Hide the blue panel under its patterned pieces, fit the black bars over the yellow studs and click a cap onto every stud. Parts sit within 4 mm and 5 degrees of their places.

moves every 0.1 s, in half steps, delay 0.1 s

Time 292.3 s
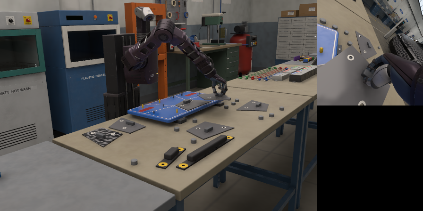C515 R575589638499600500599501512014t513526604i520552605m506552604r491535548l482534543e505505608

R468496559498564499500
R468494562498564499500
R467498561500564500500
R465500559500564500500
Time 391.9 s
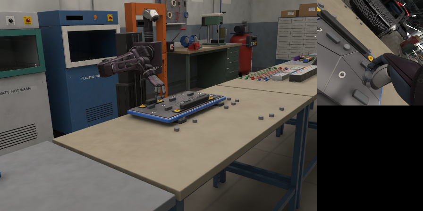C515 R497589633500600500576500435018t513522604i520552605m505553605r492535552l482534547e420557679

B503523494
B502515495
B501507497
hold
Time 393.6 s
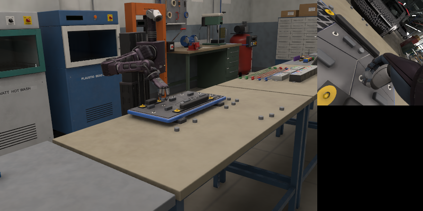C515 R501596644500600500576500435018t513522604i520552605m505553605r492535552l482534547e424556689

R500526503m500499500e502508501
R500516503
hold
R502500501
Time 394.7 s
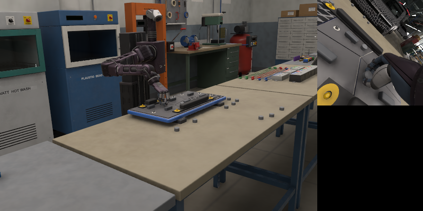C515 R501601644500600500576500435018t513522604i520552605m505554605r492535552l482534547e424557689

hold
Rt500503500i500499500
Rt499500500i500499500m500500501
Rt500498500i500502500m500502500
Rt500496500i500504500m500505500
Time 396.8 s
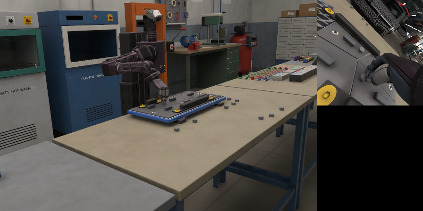C515 R501597644500600500576500435002t513532605i520546606m505547606r492534555l482533550e424556689

R500510503t500506498i499496499m500497499
R500516503t502518493i498490496m499491496r500500498l500500499
R500524500t502522490i497490495m499490494l501500498
R501530498t506537476i495483490m498482488r500500497
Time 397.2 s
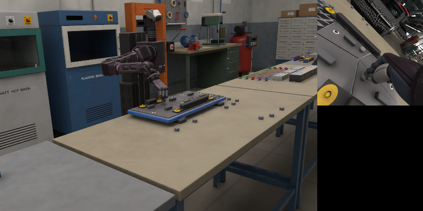C515 R501597644500600499576499435000t512536604i519539604m505541604r492534554l482533549e424556689

R502532497502500501500t506533481i496487493m499486491l501500498
Rt506531481m499487492r500500498l500500498
Rt507533478i497487492m498487491r500500498l500500498
Rt507531479i497487493m498488492r500500498l500500498
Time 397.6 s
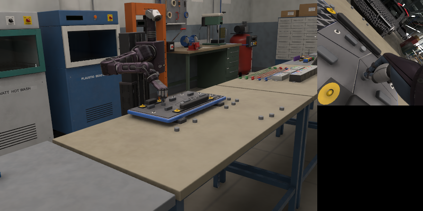C515 R501598645501600499576499435000t512538603i519538604m505539603r492534552l482533547e424556689

Rt507532477i497487492r500500498l500501498
Rt508532477i498487492m497488492r500500498
R505526494i498486492r499501498l500501498
R505514494t507533477m497487491e496510505
R505498494t507532480m497488492
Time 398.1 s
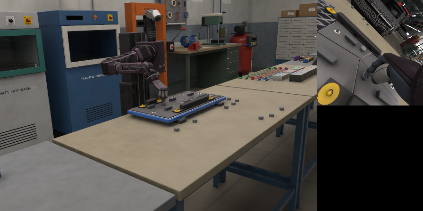C515 R501598645500600500576500435000t512538603i518538604m506539603r492534549l482534544e424556689

R511480496500498500500t504520489i500494497m498495496r500500501l500500501
R519464502500496500500t502497499i503513502m500512501r500500503l500499504
R541460512498490499500t501475502i503522502m501522502
R567468514498486499500t500472503i501522501m502522502r500500506
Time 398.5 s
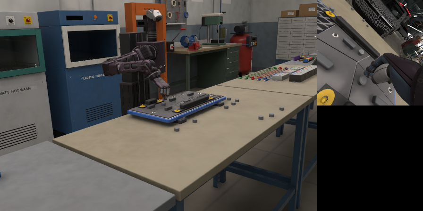C515 R505593644500600500578500438000t513536602i521548605m504549604r492534551l482533547e426555686

R595480515500480500500i499517500m501516501
R612492516500476500500l500500501
R619498519500472500500r500500501l500500501
R621498520500472500500l500500501
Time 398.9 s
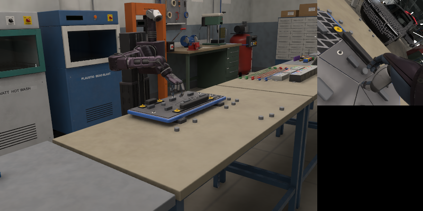C515 R526590647500600500587500451038t512514604i520565605m505565605r492534555l482533548e441545677

R619500519500474500500l501500501
R619500519498474499500l501500501e611452475
R619502519498472499500l501500501
R621502518498472499500l500500501
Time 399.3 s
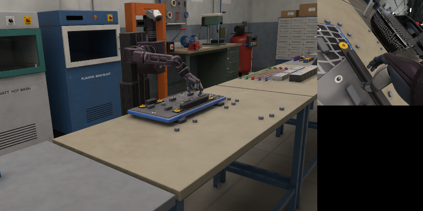C515 R548590650499600500594501466039t512513604i520565605m505565605r492534555l482533549e458538672

R619508519498474499500
R619512519498474499500
R618518518498474499500
R612522516501474498500
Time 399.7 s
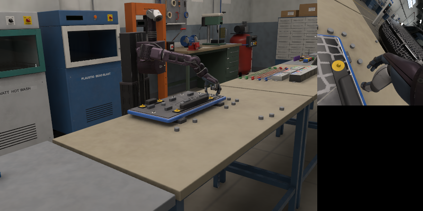C515 R572592654499600500599501485039t512513604i520565605m505565605r492534555l482533550e483534671

R592524516501478498500
R569520513500484497500
R538512507
R513502503498498499500
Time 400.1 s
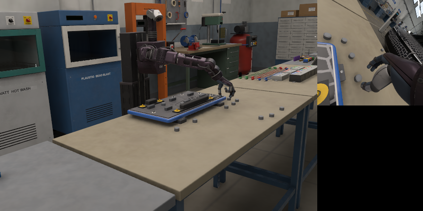C515 R590597656500600501600500499039t512513604i520565605m505565605r492534555l482533550e504541676

R499498502
hold
hold
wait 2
R496498505
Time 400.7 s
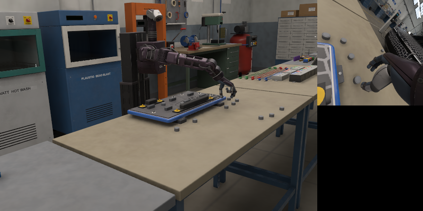C515 R590597656500600500600500499039t512513604i520565605m505565605r492534555l482533550e506542677

hold
hold
hold
R499516502
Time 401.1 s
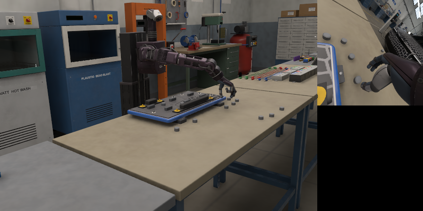C515 R590597656500600500600500499039t512513604i520565605m505565605r492534555l482533550e505541677

R499536502t501504500i500498500m500498500r500500499l500500499e504514501
R499552502t500502500r500499500l501500500
R499556502t501504500i500498500r500500499
R499550502t500499500m501500500r500500501l500500501
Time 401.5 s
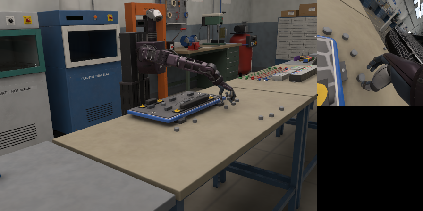C515 R590605656500600500600500499036t512516604i520564605m505564605r492534555l482533549e507544678

R499536502t500500501m500499500
R498518503t500499500
hold
hold
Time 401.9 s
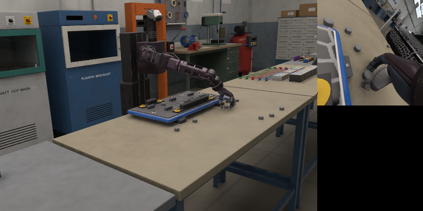C515 R590612656500600500600500499035t513516605i520563605m505563605r492534556l482533550e508549678

Rt500505500i500495500m500496500
R500498503
Ri500495500m500495500
Rt500504500i500495500m500495500
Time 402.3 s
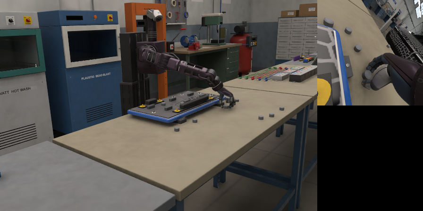C515 R590612656500600500600500499026t513520604i520558605m505559605r492534556l482533550e508549678

Rt500504500i500495500m500496500
Rt500504500i500495500m500495500
Rt500504500i500494500m500495500
Rt500499500i500499500m500495500
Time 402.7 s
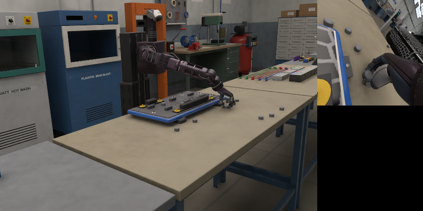C515 R590612656500600500600500499019t513522605i520554606m505554605r492534556l482533550e508549678

Rt500504499i500498499m500500499r500500499
Rt500506498r500500498l501500498
R499496502t500508498i499497499m500499499r500500497
R499486502t501506499
